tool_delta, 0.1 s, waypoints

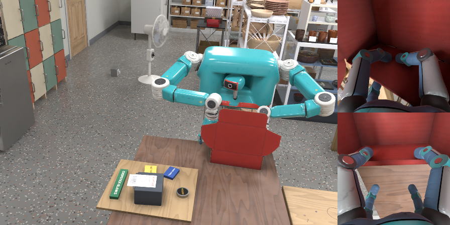R 241 859 1433, -1 100 0, -86 0 -52, 88, tips 0 -51 123, 51 0 123, 0 50 123, -50 0 123. L 497 900 1369, -7 82 -56, -54 44 72, 13, tips 0 13 116, 14 0 118, 0 -13 118, -12 0 116. Base. Camera 940, 2 45 90, 100 -4 0

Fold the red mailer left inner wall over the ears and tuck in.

R500500499500500499501t500499500i500500501m500501500r499500500 L499508502512488510487t500491495i478500484m500520486r519500487 B500500500
